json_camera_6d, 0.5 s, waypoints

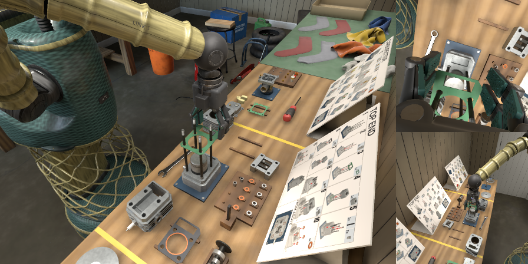R 37 -17 734, 4 75 66, 84 34 -43, 77. Base. Camera 655, -4 -75 -66
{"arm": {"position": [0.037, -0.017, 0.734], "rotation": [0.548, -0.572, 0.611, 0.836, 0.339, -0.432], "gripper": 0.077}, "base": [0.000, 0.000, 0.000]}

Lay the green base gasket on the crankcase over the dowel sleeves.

{"arm": {"position": [0.041, 0.045, 0.788], "rotation": [0.548, -0.574, 0.609, 0.836, 0.336, -0.435], "gripper": 0.064}, "base": [0.000, 0.000, 0.000]}
